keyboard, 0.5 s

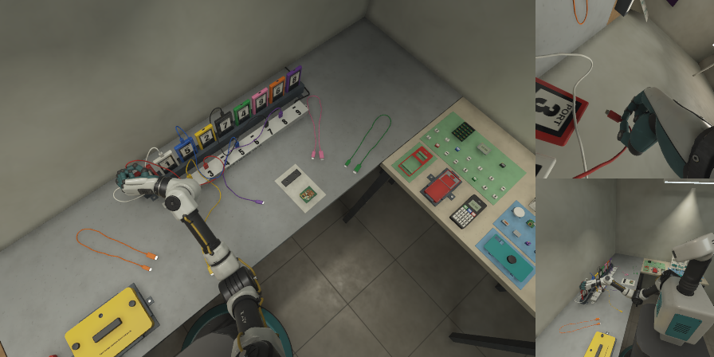R -436 911 405, -62 5 78, -78 -10 -62, 0, tips 17 36 107, 19 49 108, 7 45 63, -10 43 57, -22 41 52. Base. Camera 1143, 1 93 38, 100 -1 0

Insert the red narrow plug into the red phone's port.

> d12 f16 w22 i2 e1 thumb -2 -11 10 index -3 9 11 middle 0 1 -1 ring 0 1 -2 little 0 1 -1
